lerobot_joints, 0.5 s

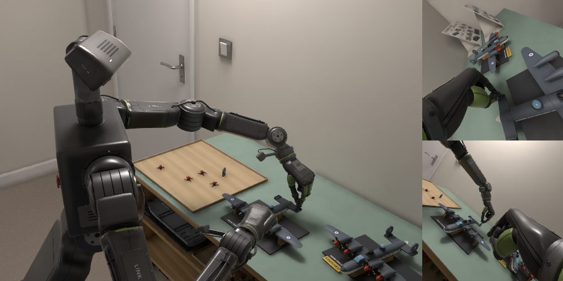R joints 3 51 -19 126 65 -25 -14, 440 -136 158, 45 47 -76, 55 53 65, 0, tips 21 44 80, 18 48 124, 6 44 74, -10 40 66, -22 38 59. L joints 80 12 -98 37 127 -45 -56, 663 44 85, 6 -8 -100, -45 89 -10, 0, tips 15 -41 124, 17 -55 125, 7 -45 63, -10 -43 56, -22 -42 51. Torso joints 459. Base. Camera -28 -1123 969, 28 85 -45, 95 -31 1
{"right_j1.pos": 2.8, "right_j2.pos": 51.0, "right_j3.pos": -18.6, "right_j4.pos": 125.6, "right_j5.pos": 64.6, "right_j6.pos": -25.0, "right_j7.pos": -13.8, "right_grip.pos": 0, "right_thumb_x.pos": 20.8, "right_thumb_y.pos": 44.2, "right_thumb_z.pos": 80.4, "right_index_x.pos": 17.7, "right_index_y.pos": 47.5, "right_index_z.pos": 124.5, "right_middle_x.pos": 5.9, "right_middle_y.pos": 43.8, "right_middle_z.pos": 74.3, "right_ring_x.pos": -9.7, "right_ring_y.pos": 40.0, "right_ring_z.pos": 66.4, "right_little_x.pos": -22.4, "right_little_y.pos": 38.4, "right_little_z.pos": 59.3, "left_j1.pos": 80.2, "left_j2.pos": 11.7, "left_j3.pos": -98.5, "left_j4.pos": 36.6, "left_j5.pos": 127.4, "left_j6.pos": -45.2, "left_j7.pos": -56.2, "left_grip.pos": 0, "left_thumb_x.pos": 15.3, "left_thumb_y.pos": -40.8, "left_thumb_z.pos": 124.4, "left_index_x.pos": 16.6, "left_index_y.pos": -54.8, "left_index_z.pos": 125.4, "left_middle_x.pos": 6.6, "left_middle_y.pos": -45.4, "left_middle_z.pos": 62.8, "left_ring_x.pos": -10.4, "left_ring_y.pos": -43.1, "left_ring_z.pos": 55.7, "left_little_x.pos": -22.3, "left_little_y.pos": -41.6, "left_little_z.pos": 50.5, "t1.pos": 459.0, "forward.pos": 0.0, "left.pos": 0.0, "turn_left.pos": 0.0}

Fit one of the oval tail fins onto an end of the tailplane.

{"right_j1.pos": 2.8, "right_j2.pos": 51.0, "right_j3.pos": -18.6, "right_j4.pos": 125.6, "right_j5.pos": 64.7, "right_j6.pos": -25.0, "right_j7.pos": -13.8, "right_grip.pos": 0, "right_thumb_x.pos": 20.7, "right_thumb_y.pos": 44.3, "right_thumb_z.pos": 80.5, "right_index_x.pos": 17.1, "right_index_y.pos": 47.4, "right_index_z.pos": 124.6, "right_middle_x.pos": 6.1, "right_middle_y.pos": 43.9, "right_middle_z.pos": 75.1, "right_ring_x.pos": -9.7, "right_ring_y.pos": 40.0, "right_ring_z.pos": 66.3, "right_little_x.pos": -22.4, "right_little_y.pos": 38.4, "right_little_z.pos": 59.2, "left_j1.pos": 79.2, "left_j2.pos": 9.8, "left_j3.pos": -97.2, "left_j4.pos": 32.1, "left_j5.pos": 128.2, "left_j6.pos": -47.9, "left_j7.pos": -58.7, "left_grip.pos": 0, "left_thumb_x.pos": 17.1, "left_thumb_y.pos": -51.6, "left_thumb_z.pos": 120.9, "left_index_x.pos": 18.3, "left_index_y.pos": -44.5, "left_index_z.pos": 121.3, "left_middle_x.pos": 6.6, "left_middle_y.pos": -45.5, "left_middle_z.pos": 62.8, "left_ring_x.pos": -10.1, "left_ring_y.pos": -42.4, "left_ring_z.pos": 56.0, "left_little_x.pos": -21.7, "left_little_y.pos": -41.5, "left_little_z.pos": 50.9, "t1.pos": 459.0, "forward.pos": 0.0, "left.pos": -0.1, "turn_left.pos": 0.0}
